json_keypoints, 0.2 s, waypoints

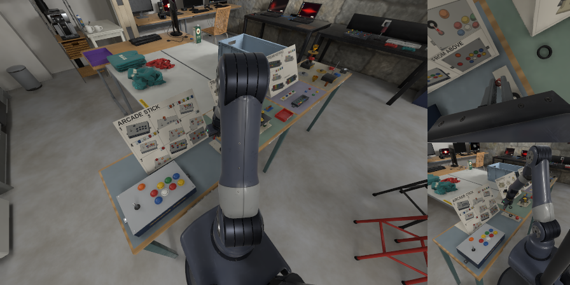R 502 -183 86, 34 -1 -94, -3 -100 0, 12. Camera 8 113 711, 55 -33 -77, -51 -86 0
{"arm": {"points": [460.4, -182.2, 198.8, 502.0, -167.3, 86.1, 501.1, -199.5, 86.1]}}

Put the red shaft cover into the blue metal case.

{"arm": {"points": [449.8, -153.7, 225.4, 490.1, -137.4, 112.7, 491.6, -165.8, 112.7]}}
